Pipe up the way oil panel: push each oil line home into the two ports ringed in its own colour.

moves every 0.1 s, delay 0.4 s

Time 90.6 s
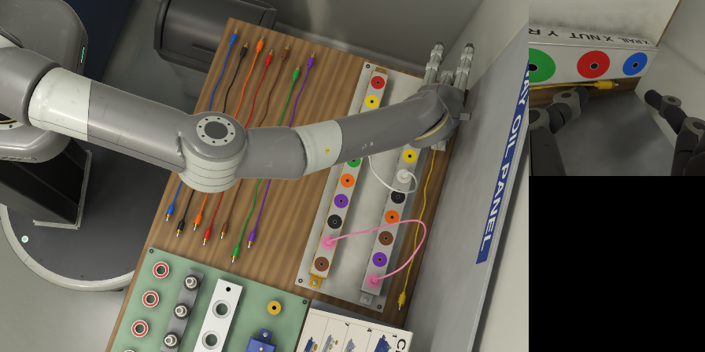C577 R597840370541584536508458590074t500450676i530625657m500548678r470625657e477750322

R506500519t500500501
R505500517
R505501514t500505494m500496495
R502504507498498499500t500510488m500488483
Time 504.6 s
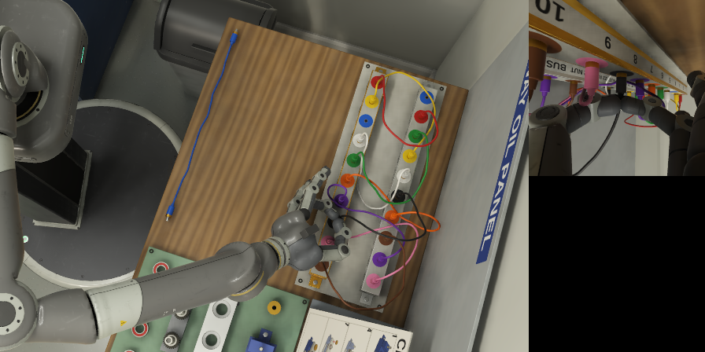C577 R536834307571556542450500586000t500492657i530601673m500513659r470602673e398754259

Rt500494500i500505496m500501500
Rr500503498
hold
R499499499t500500501
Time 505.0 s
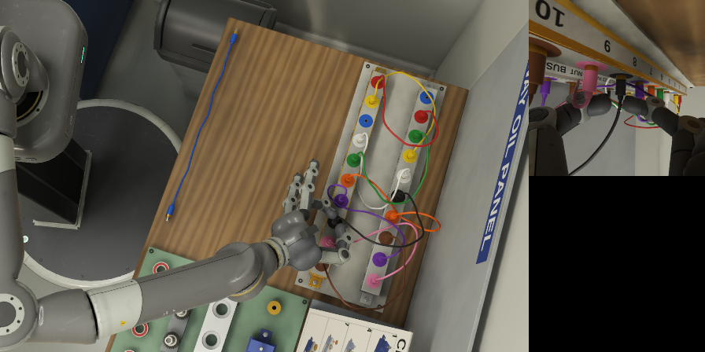C577 R535834307571556542450500586018t500478658i530623658m500519660r470623658e398754259

R497494497499500500500t500501501
R495488493497500500500t500502500
R494482488492500502500t500503500
R495478483488500503500t500503500
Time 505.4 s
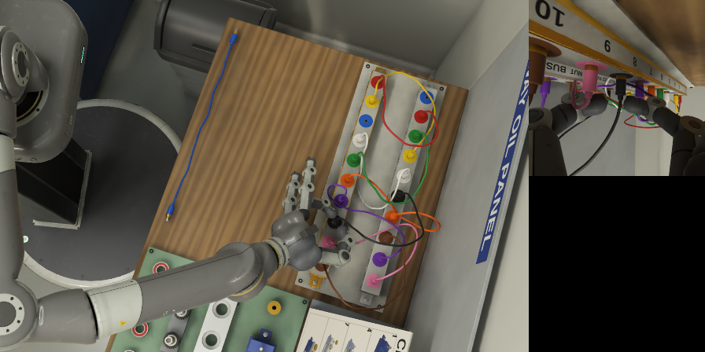C577 R535834307571556542450500586020t500476658i530624657m500518660r470625657e398754259

R497474482485500503500e514432510
R496472482484500504500t500502500e514431516
R496469483484500504500e514432522
R496468484484500504500e512437526
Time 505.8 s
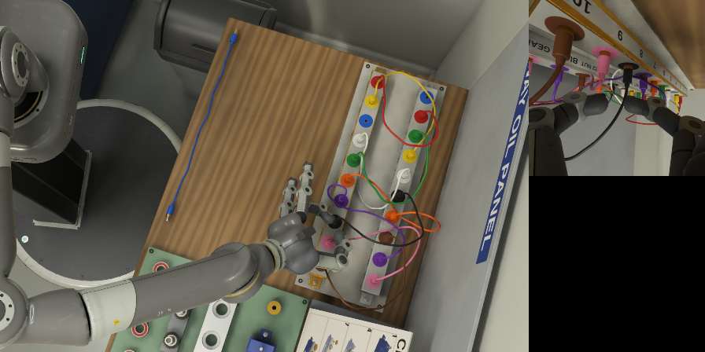C577 R533827301570562535450509586017t500478658i530624657m500518660r470625657e399737260

R497467484486500504500e506446526
R497467484488500503500e501457523
R497474486491500502500
R498483491494500501500
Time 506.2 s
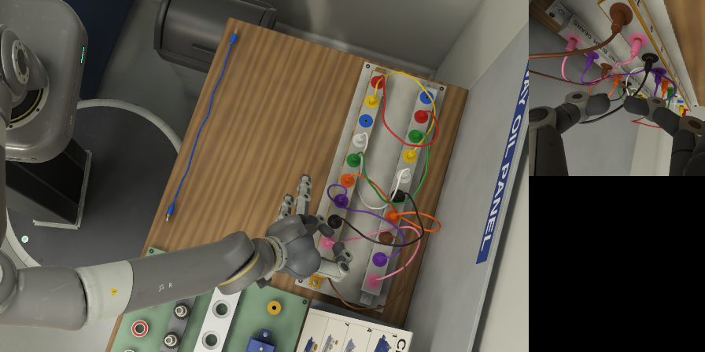C577 R531814293567572518449526582016t500480658i530624657m500518660r470625657e404707269

R500492496497500501500
hold
R500500500
hold
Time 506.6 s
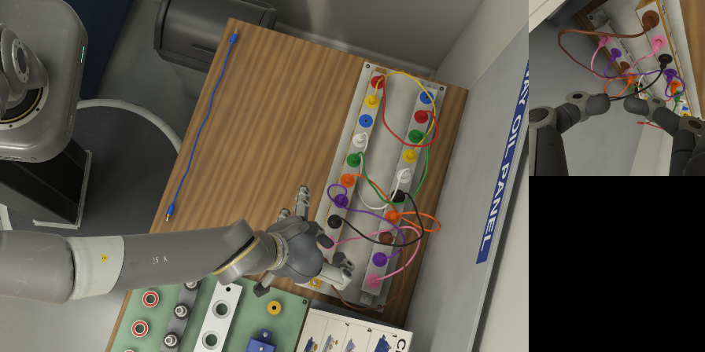C577 R529802287564576508448536577015t500480658i530624657m500518660r470625657e404693276

R499500502
R496501510500498502500
R493500520499496504500
R489500532499495507500
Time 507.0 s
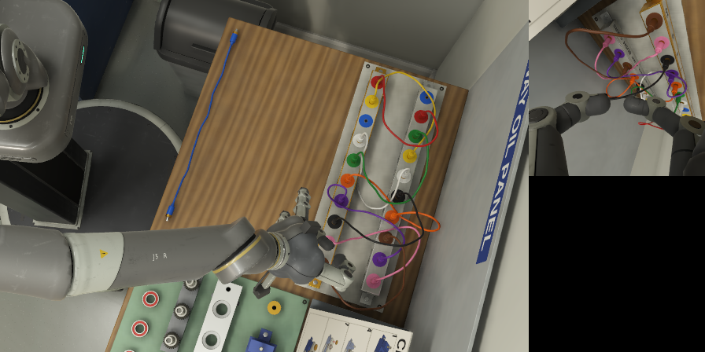C577 R529802287564577507448536577015t500480658i530624657m500518660r470625657e404693277

R485500542498494509500
R484501547498492510500
R483501548498492510500
R483503546499493510500
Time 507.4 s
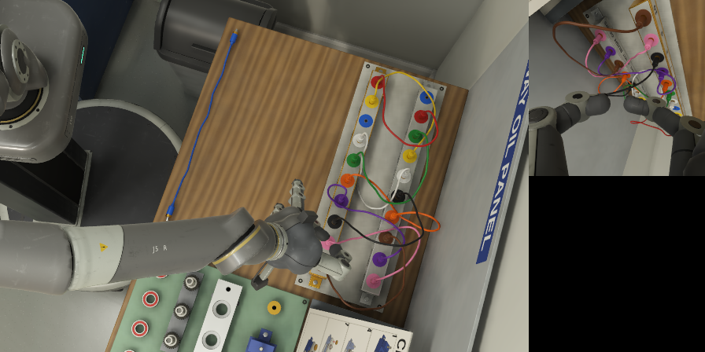C577 R526802295558581509442534574015t500480658i530624657m500518660r470625657e405690279

R484504547499493510500
R484505547499493509500e517495512
R483507546499494508500e518496513
R483510545499494507500
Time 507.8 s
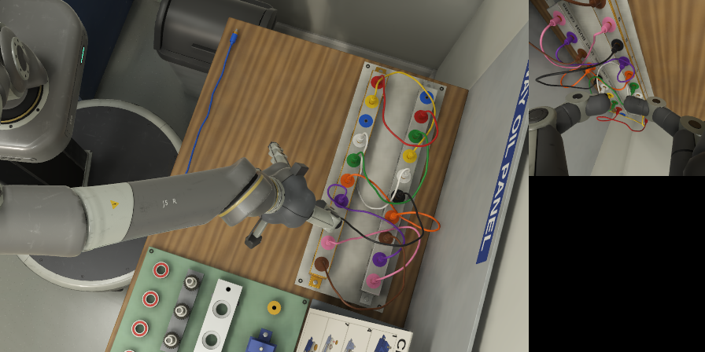C577 R518803319543589513428525565015t500480658i530624657m500518660r470625657e411683286

R484511545499494507500
R485512544499495507500
R484513544499495507500
R484512544499495506500
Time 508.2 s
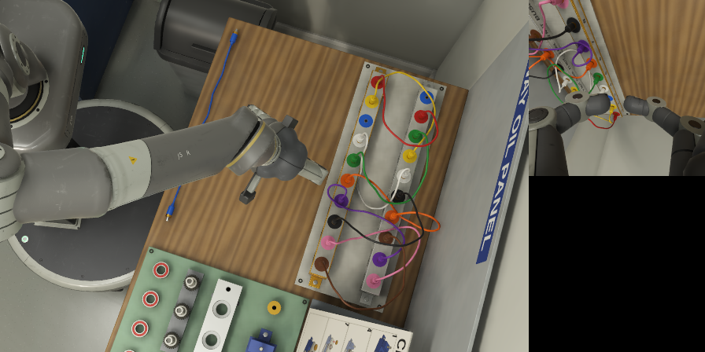C577 R510807340531594515420518557015t500480658i530624657m500518660r470625657e419680293

R484512544499496506500e526503518
R484513544499496506500
R484513544500495506500
R484512544500495506500
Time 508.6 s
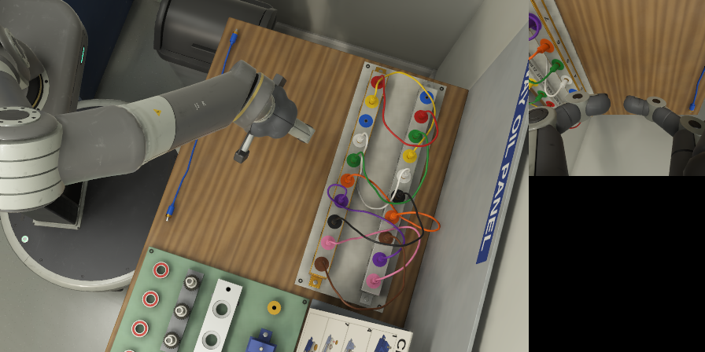C577 R503812359521597515414511551015t500480658i530624657m500518660r470625657e431679302

R484512544499495506500
R484513544499495506500
R484512544499496506500e528515523
R484512543499495506500e528517524
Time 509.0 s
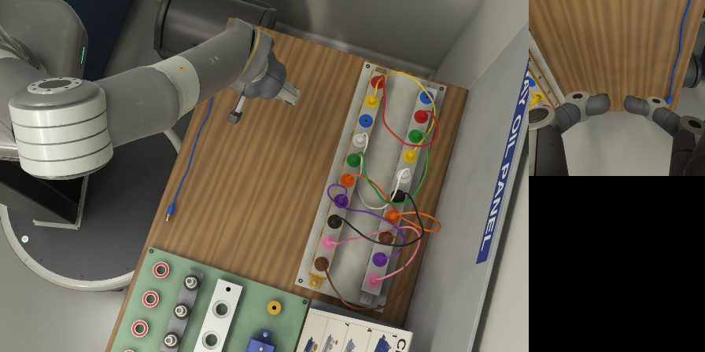C577 R497817377512598515411504545015t500480658i530624657m500518660r470625657e443681312

R484512544499495506500e527517527
R485512543499496506500e524517528
R486511539500496506500
R489508529500497504500
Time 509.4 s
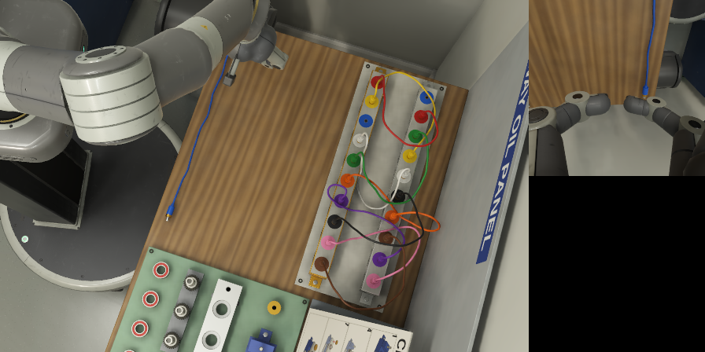C577 R489823397502599514408496539015t500480658i530624657m500518660r470625657e456687323

R493505519500498502500
R496503509
hold
hold
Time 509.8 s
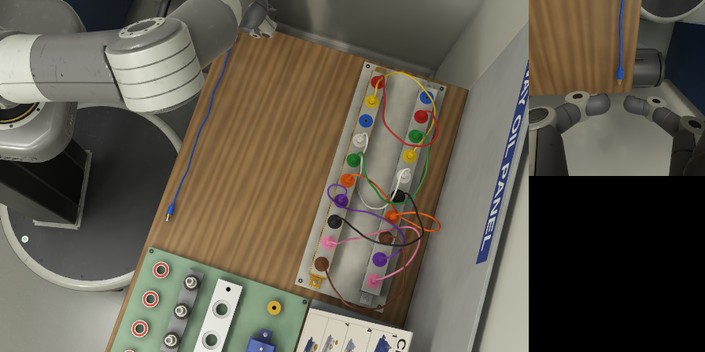C577 R484828413493599512406489533015t500480658i530624657m500518660r470625657e465694335

R500499500
hold
hold
R499509496
